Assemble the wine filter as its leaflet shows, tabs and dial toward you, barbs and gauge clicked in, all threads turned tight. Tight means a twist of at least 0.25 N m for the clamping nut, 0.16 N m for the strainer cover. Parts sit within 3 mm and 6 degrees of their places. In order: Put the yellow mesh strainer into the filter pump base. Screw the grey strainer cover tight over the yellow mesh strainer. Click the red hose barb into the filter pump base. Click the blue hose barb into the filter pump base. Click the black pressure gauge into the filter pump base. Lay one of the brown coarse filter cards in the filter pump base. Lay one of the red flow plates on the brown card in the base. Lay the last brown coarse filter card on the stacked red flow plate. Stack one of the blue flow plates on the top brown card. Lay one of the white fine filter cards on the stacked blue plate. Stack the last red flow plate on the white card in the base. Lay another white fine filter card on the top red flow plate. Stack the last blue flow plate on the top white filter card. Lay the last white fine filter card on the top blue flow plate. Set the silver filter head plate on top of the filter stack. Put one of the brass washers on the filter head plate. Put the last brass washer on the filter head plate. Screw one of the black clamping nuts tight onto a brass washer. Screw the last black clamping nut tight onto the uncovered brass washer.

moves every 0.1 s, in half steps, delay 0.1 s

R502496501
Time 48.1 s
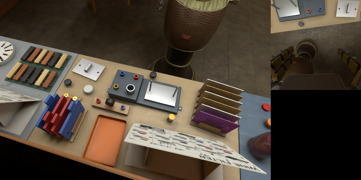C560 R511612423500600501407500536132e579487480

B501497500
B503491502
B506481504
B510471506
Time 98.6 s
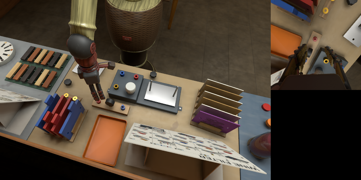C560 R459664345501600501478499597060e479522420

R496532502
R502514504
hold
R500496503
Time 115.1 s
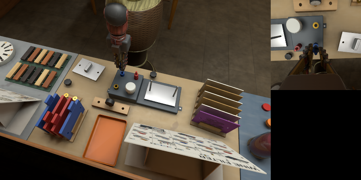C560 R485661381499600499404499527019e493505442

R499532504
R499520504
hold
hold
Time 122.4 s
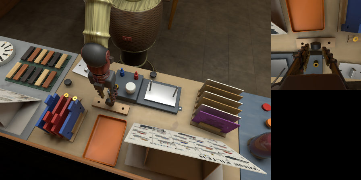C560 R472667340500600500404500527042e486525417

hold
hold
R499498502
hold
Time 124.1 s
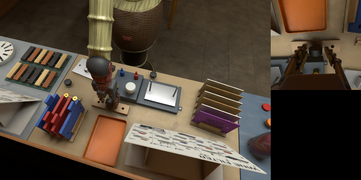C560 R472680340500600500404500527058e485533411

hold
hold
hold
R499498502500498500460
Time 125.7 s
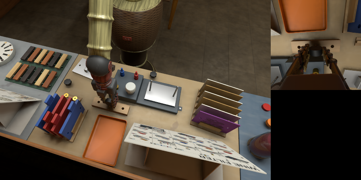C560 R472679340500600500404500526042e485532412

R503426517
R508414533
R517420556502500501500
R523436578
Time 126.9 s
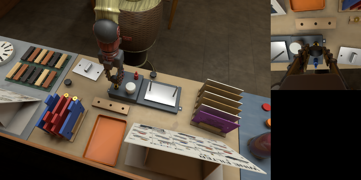C560 R479661361500600501404500527042e490512430

hold
hold
hold
hold
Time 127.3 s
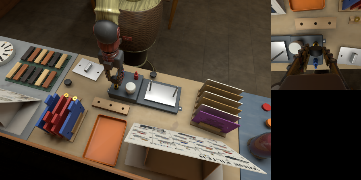C560 R479662361500600501404500527042e490513430

R498498503
R498502503
R498508503
R498510503
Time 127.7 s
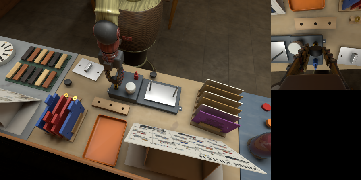C560 R478662361500600501404500527042e490513430

R499508502
R499508502
R500508503
R499508504
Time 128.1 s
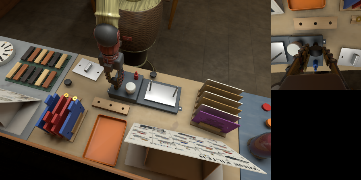C560 R478665361500600501404500527042e489515428

R498506503
hold
hold
hold
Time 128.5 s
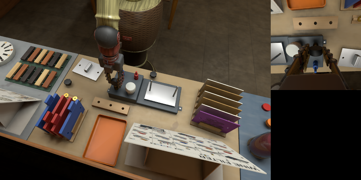C560 R478667361500600501404500527042e489516427

R498498503
R498502503
R499508502
R499510502
R498512503
R498518503
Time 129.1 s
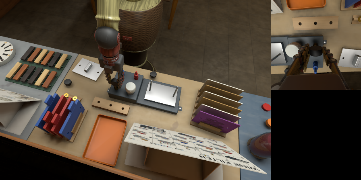C560 R478668361500600501404499527042e489516427

R498522503
hold
R499522504
hold
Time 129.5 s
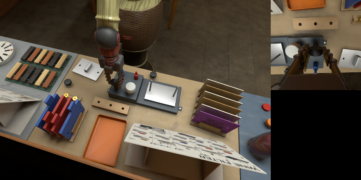C560 R478668361500600500404500527042e489517426

hold
R498506503
R498494503
R498492503
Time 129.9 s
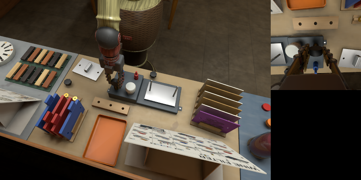C560 R479668361499600500404499527042e489517426

R498492503500500500500
hold
hold
R499496504
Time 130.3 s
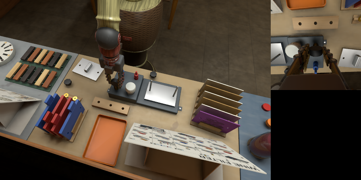C560 R479668361499600501404499527042e489516427

hold
hold
hold
R499496504500500500510
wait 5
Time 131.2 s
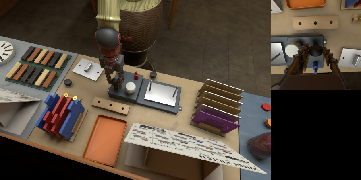C560 R479668361499600501404499527046e489516427

R499494502
R497474500
R497446500
R510422500498492499500
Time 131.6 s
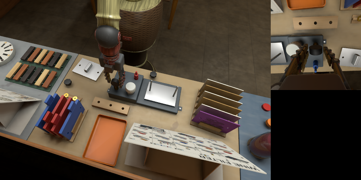C560 R479665361499600501404499527052e490516428

R529416501500480500500
R564430486500472500500
R600452470500470500500
R623474458501472498500
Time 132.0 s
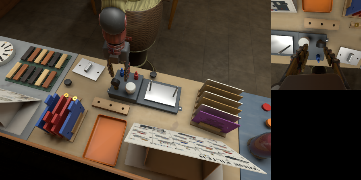C560 R487650359499600500401499513052e494508435

R630484452501476498500
R627492453501478498500
R626496454500480497500
R626498454500482497500
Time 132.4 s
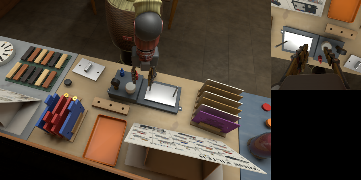C560 R513648349499600501400499496052e505510430

R625498456498480499500
R626500457498476499500
R629498460498470496500
R630498465500464497500
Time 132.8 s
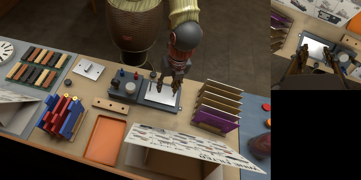C560 R539648340499600501402499481052e517516424

R631496468498458499500
R631496475498450499500
R632494481498442496500
R633494489498432496500
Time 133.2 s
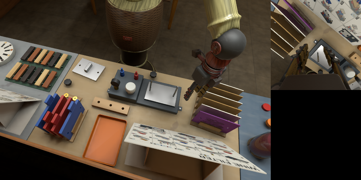C560 R566648333499600501413499451052e531524418

R632494493500426497500
R622494498498426499500
R602500501498432499500
R565514505498454499500
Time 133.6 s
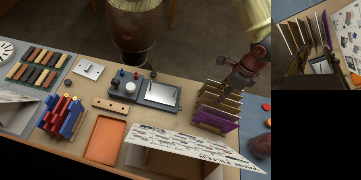C560 R592648331499600500448500415052e544533416

R529528504500476497500
R506524502
hold
R499496502498500499500
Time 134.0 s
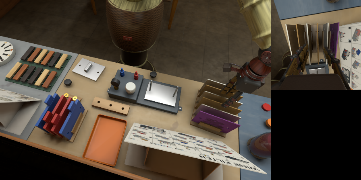C560 R599653331499600501462500407052e549539414

hold
hold
R498496503
hold
hold
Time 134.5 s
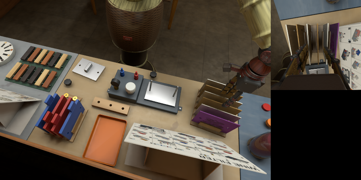C560 R599653331500600500463500407052e550539415

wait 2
R497500500500500500467
R496504499
R497506498
R497504498
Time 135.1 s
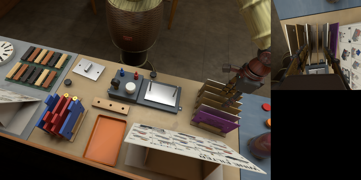C560 R598654331500600500462500407052e550540414

R497504498
R496504499
R497506498498502499500
R497512498
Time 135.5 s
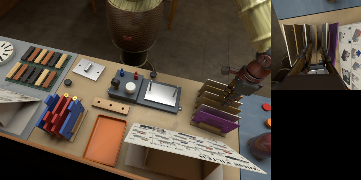C560 R598655330500600500462500407023e550541413

R497524500
R498532503
R499522502
hold
